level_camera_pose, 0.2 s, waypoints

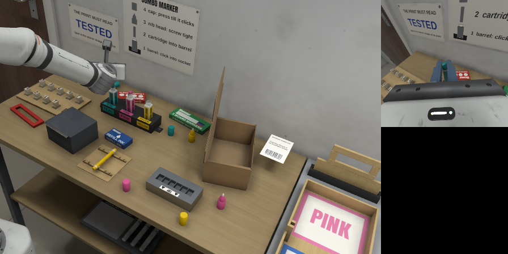R -210 630 1081, -4 35 94, 100 -1 4, 11. Base. Camera 819, 6 63 78, 100 -9 0
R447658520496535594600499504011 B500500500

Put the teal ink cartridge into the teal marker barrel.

R448667521496536593600500504000
